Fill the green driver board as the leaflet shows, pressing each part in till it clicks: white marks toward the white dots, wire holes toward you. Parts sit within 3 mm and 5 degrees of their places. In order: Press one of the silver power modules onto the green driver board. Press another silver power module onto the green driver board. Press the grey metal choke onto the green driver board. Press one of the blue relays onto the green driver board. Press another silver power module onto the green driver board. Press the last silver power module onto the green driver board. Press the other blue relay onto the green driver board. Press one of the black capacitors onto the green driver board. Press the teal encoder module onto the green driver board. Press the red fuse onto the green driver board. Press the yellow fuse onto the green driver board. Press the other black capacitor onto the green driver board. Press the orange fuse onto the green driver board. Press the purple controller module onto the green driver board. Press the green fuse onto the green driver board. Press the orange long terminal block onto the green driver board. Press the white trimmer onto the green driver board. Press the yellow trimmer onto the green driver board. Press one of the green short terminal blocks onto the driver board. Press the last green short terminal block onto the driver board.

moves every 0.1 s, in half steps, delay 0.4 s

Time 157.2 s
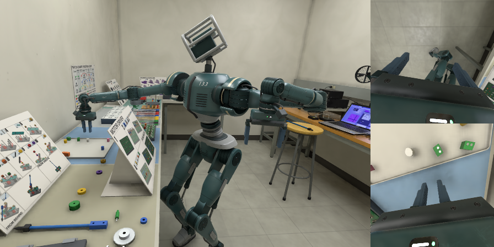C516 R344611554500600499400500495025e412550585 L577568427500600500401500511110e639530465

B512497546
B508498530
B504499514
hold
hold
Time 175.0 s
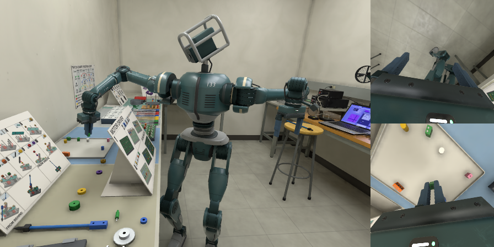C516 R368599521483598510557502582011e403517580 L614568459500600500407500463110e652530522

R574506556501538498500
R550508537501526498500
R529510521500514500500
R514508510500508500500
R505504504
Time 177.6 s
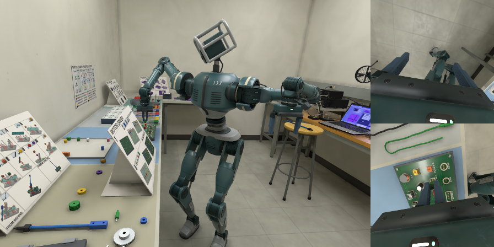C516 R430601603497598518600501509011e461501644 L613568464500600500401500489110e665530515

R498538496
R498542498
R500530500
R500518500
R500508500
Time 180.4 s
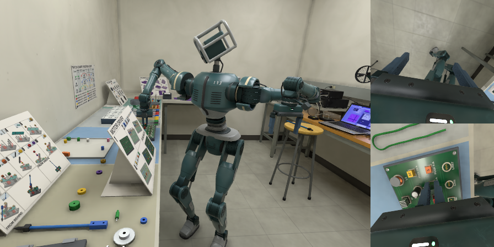C516 R430611603498598518600501510011e453506642 L613568465500600500401500489110e665530515

hold
R498504498498500500514
R498502498498500500510
R500502500500500500500
hold
hold
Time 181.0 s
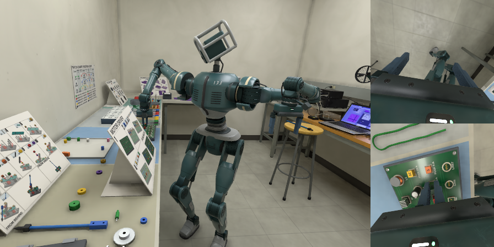C516 R430611603497598519600501510011e453506642 L613568465500600500401500489110e665530515

hold
R500490500
R500480500
R500470500
R498466498
R486472492498492500500
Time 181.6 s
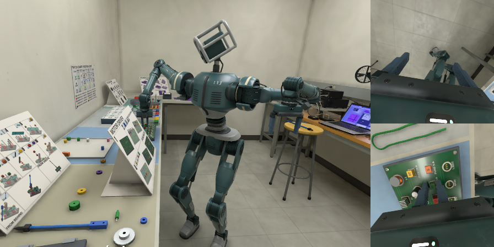C516 R430612602497598518600501510021e453506642 L613568465500600500401500489110e665530515

R470484482496484498500e498510504
R442492465494470498500
R419496449492456498500
R399500437490446496500
R389506430488440494500
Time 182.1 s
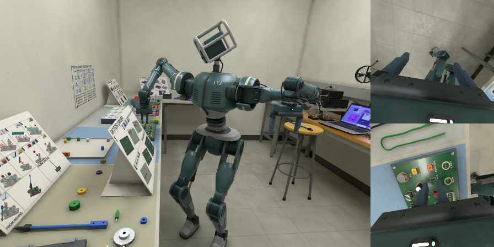C516 R429604602497598518599501512021e457502643 L613568465500600500401500489110e665530515

R385510426488436494500
R385512426488434494500
R387514426490436492500
R389516428494438492500
R399518437496442496500
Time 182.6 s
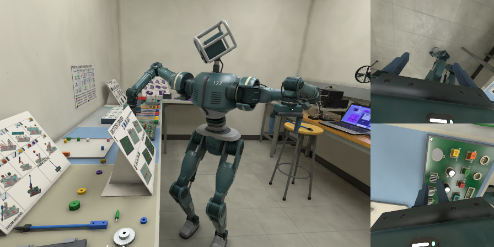C516 R407603588495600508586500551021e445513639 L613568465500600500401500489110e665530515

R419520451498454500500
R442518467500468502500
R466516482502482502500
R482510492500490502500
R494504496500496502500
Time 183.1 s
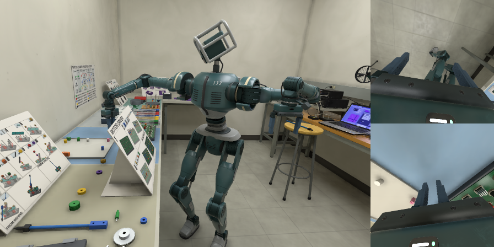C516 R379607571500600499549501587021e428533622 L613568465500600500401500489110e665530515

R498502500
hold
hold
hold
B501500501
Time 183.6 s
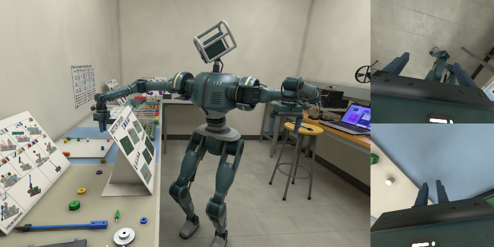C516 R368611565500600498529501596021e424541614 L613568465500600500401500489110e665530515

B509499506
B522499516
B537499527
B549499536
B557498541
B558498542
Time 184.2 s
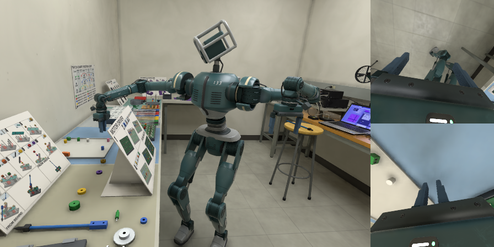C516 R368610563500600498529502596021e422541612 L613568464500600500401500488110e665530515

B555499540
B547499535
B535499527
B520499515
hold
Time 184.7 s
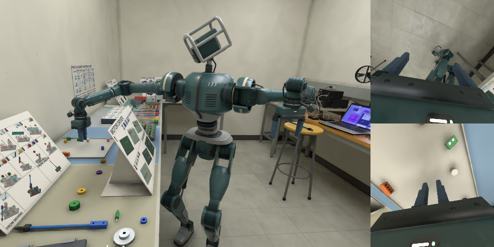C516 R354611518500600499516501599021e402541575 L609568452500600500403500475110e655530509

hold
hold
hold
hold
hold
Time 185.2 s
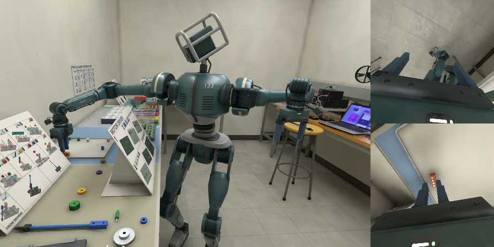C516 R348611489500600499508501600021e392541549 L608568444500600501405500467110e649530505

hold
R498506500
R499514498
R499524498
R500526500500500502500
R500520500
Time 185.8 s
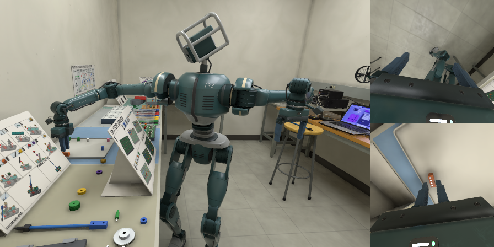C516 R348611490500600499508501600021e392541550 L609568445500600500405500468110e649530505

R500510500
hold
hold
R500500500500500500486
hold
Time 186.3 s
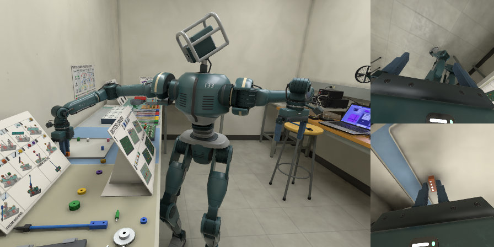C516 R348616490499600499508501600021e392542549 L609568445500600500405500468110e649530505

hold
hold
hold
hold
hold
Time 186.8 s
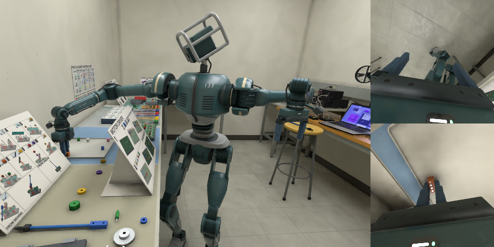C516 R348616490499600499508501600013e392543549 L609568445500600500405500468110e649530505

hold
R500500502
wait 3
R500470500
R502444500
R501454502
hold
hold
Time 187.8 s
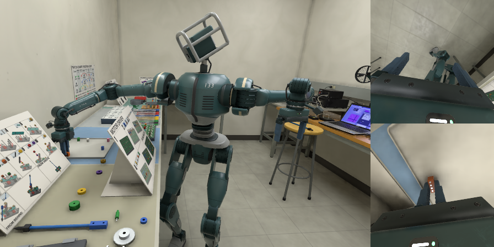C516 R348616490499600499508501600013e392543549 L609568445500600500405500468110e649530505

hold
B499500499
B500501493
R500500500 B501503482
B502506469
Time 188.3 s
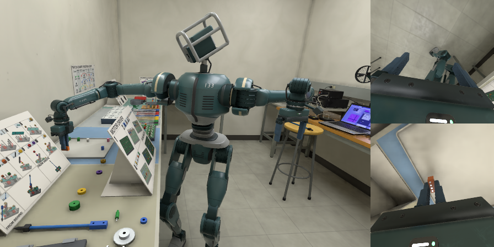C516 R348609490499600499508501600013e392540551 L609568445500600500405500468110e649530505

B503508456
B503510445
B504511436
B505512430
B505513425
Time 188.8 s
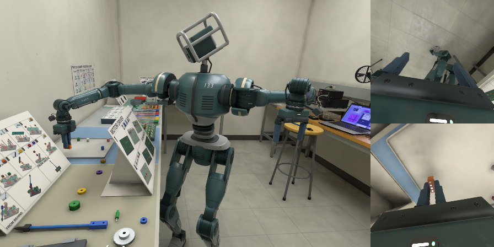C516 R348609498499600499513501599013e394540556 L606568440500600500404500472110e649530499

B505513423
B505513423
B505512427
B505512431
B504511438
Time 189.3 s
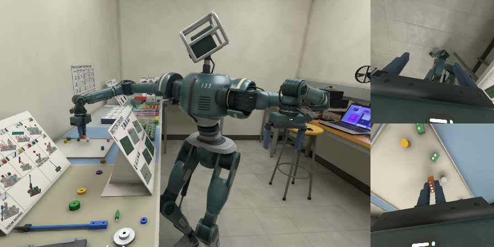C516 R351609537499600499536502593013e411540582 L588568418500600500400500496110e644530465

B503509448
B502507459
B502505470
B501503483
hold
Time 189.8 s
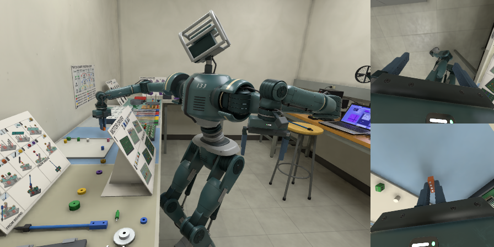C516 R364609574499600499558502581013e435540605 L565568402500600500402500521110e629530430

hold
hold
hold
hold
R515484500500504500500
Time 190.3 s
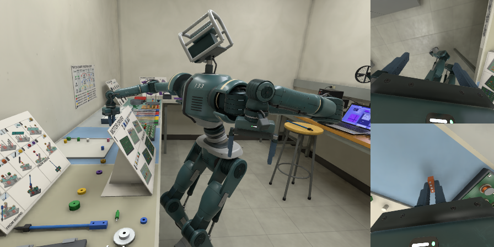C516 R374609590499600499567502574013e445540612 L553568395501600500405500532110e622530419

R535472500500510500500
R564470500500520500500
R588478500499528498500
R608484497499534498500
R624488497499540498500
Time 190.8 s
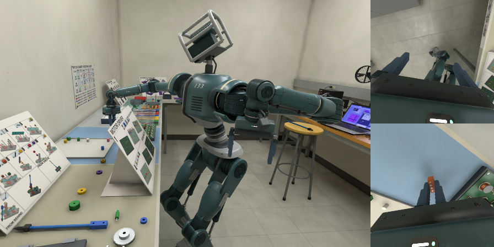C516 R376606590498600499569501573013e446539612 L553568396500600500405500532110e622530419

R632492496499542498500
R632498496497540499500e585428519
R632502496497540499500e584436511
R626506498500540500500e578442502
R615512497500536500500
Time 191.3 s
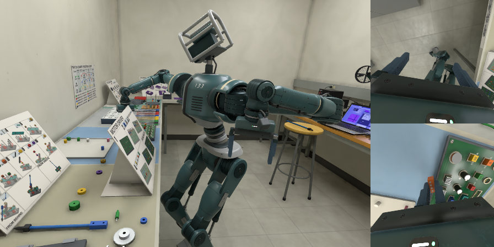C516 R402602589498600500587501550013e462522622 L553568396500600500405500532110e622530419

R594514495499530498500
R563520498499520498500
R535524500499512498500
R517518499
R506508499500502500500
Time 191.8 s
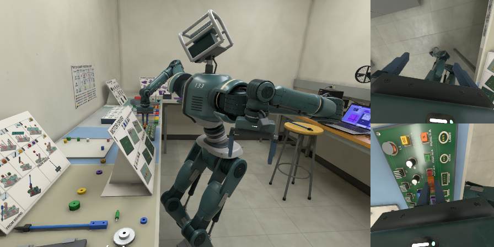C516 R435603587498600500598502517013e484505624 L553568396500600500405500532110e622530419

R503502501
hold
hold
hold
hold
